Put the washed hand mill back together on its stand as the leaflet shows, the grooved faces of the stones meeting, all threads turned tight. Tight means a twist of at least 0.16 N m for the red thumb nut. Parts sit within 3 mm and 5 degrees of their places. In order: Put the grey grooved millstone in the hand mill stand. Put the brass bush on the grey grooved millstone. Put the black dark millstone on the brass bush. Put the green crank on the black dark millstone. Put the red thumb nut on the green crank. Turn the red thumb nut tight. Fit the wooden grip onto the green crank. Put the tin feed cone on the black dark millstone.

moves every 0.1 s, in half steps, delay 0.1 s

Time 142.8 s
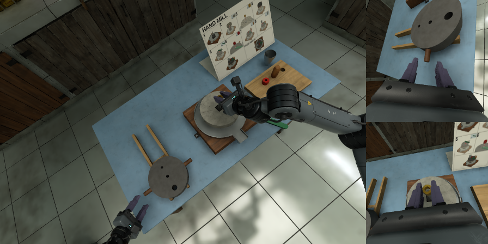C564 R507661351452560564580500560022e609644299 L420693251518564575545562436045e427636126

R500522500
R500530500
R500540500
R500548500
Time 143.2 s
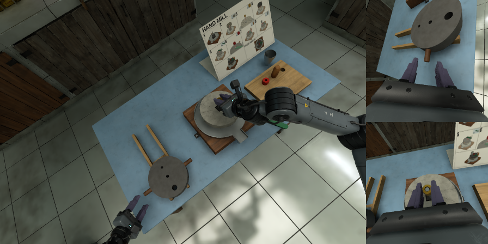C564 R507668350452560564580500560022e610648299 L420693251518564575545562436045e427636126

R502550499
R502548499
R500540500
R500522500e507502501
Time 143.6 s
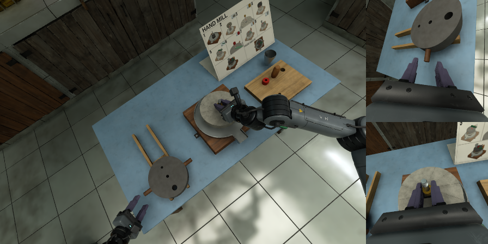C564 R507678350452560564580500560022e613653299 L420693251518564575545562436045e427636126

hold
hold
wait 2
R500502500500500500519
hold
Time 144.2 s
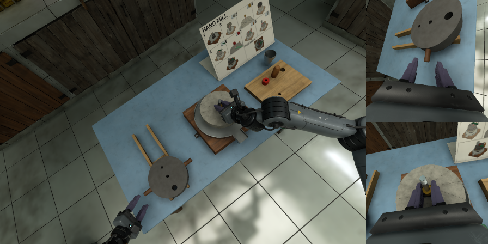C564 R507679350452559564580500560022e613652299 L420693251518564575545562436045e427636126

hold
hold
hold
hold
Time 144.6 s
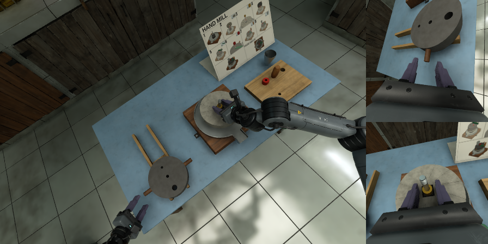C564 R507679350452559564580500560041e613652299 L420693251518564575545562436045e427636126

R503490497500500500503
R510478487
R514460471502498499500
R517446452503490497500
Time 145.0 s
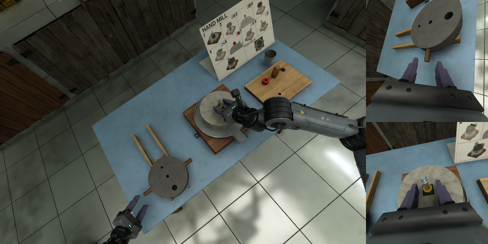C564 R509674347451559564580500560044e614650299 L420693251518564575545562436045e427636126

R501448439507476495500
R474468429512458493500
R455492425516446491500
R451508431518442491500
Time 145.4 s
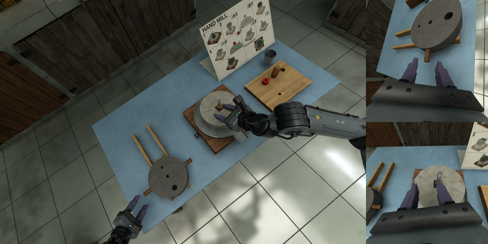C564 R504667332438557554559490580044e618649298 L420693251518564575545562436045e427636126

R454520439518440491500
R458528444518438491500
R462534448518440491500
R465536450518440491500
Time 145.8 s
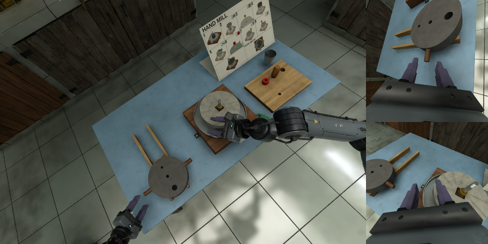C564 R495672320423557530518474595044e620653298 L420693251518564575545562436045e427636126

R466538447518440491500
R465540445518440491500
R462544442518440491500
R460548438518442491500
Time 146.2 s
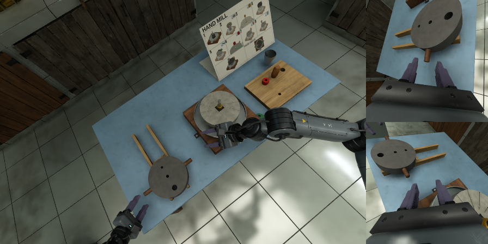C564 R487681308420560501473462588044e614655299 L420693251518564575545562436045e427636126

R461546440514452492500
R467540449510468494500
R475536460506482498500
R483528474502492499500
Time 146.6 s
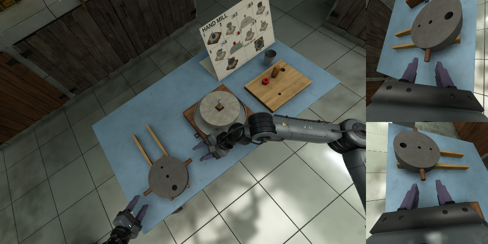C564 R480690296425564486449457574044e605657299 L420693251518564575545562436045e427636126

R490520487
R496508495
hold
hold
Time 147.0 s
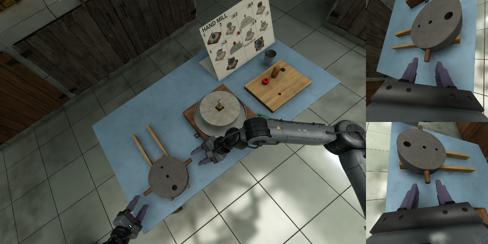C564 R478693294425565485448457574044e604658298 L420693251518564575545562436045e427636126

hold
hold
R484512498 L503512514
R468524496 L507526529e496494534
R460530492 L509532538
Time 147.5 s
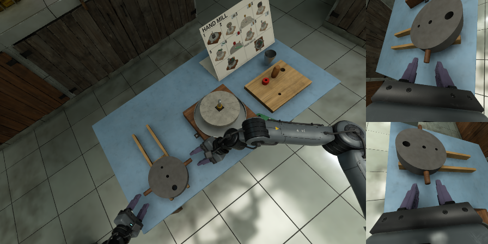C564 R475696294425565485448457574044e601659298 L421696254518564575545562436045e427635129

R460530492 L509530538
R465528493 L509530533
R474524493 L507524527
R486514497 L504512516
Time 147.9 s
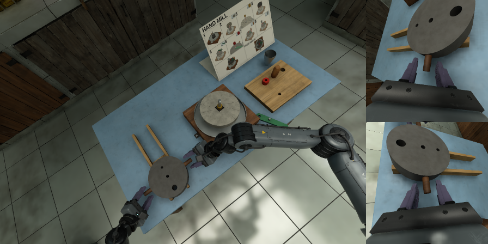C564 R467702292425565485448457574044e594662297 L423702262518564575545562436045e426636138

hold
hold
R502500499500500500460 L499502498500500500460
R500500500500500500460 L499500498500500500460
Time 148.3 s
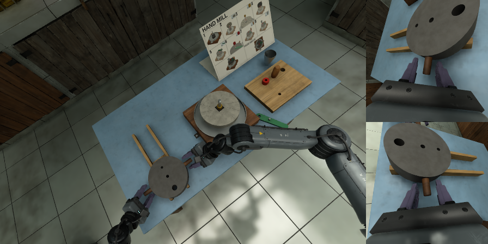C564 R467702292425565485448457574044e593662297 L423702262518564575545562436045e426636138

R500500500500500500460 L500500500500500500460
hold
L500500500500500500463
R500500500500500500465
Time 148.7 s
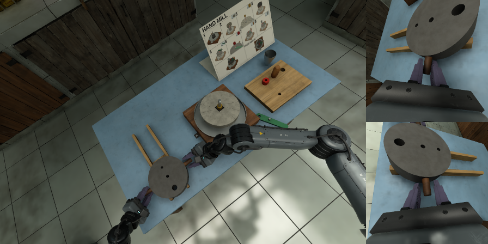C564 R467702292425565485448457574020e593662297 L423702262518564575545562436017e426636138

hold
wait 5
R500480500 L500480500
R500456500 L500456500
R497418503501500502500 L497418503
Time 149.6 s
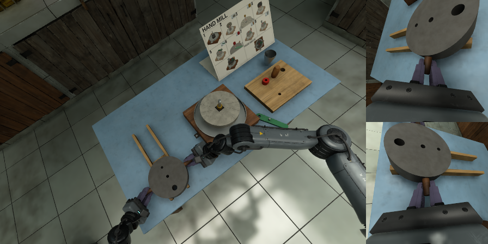C564 R468701292426565485448458574018e593660297 L424701262518565574545561435017e426635138

R492394507 L494394507
R493380509 L492380507
R499380507 L496380506
R507384512 L505384513e515450505
